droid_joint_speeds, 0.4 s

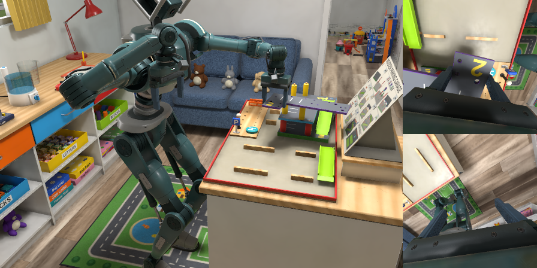R joints 140 86 -102 138 -58 112 -111, 239 -313 347, 0 -1 -100, -19 -98 1, 110. L joints 77 32 -72 95 -100 101 -33, 481 126 197, 1 -1 -100, -100 7 -1, 75. Torso joints 392. Base. Camera 812 -1291 800, -38 80 -46, 91 41 -3

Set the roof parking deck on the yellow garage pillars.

[0.00, 0.00, 0.00, 0.00, 0.00, 0.00, 0.00, 0.00, -0.03, 0.02, 0.05, -0.03, -0.03, 0.02, 0.86, 0.41, 0.000, 0.000, 0.000, 0.000]
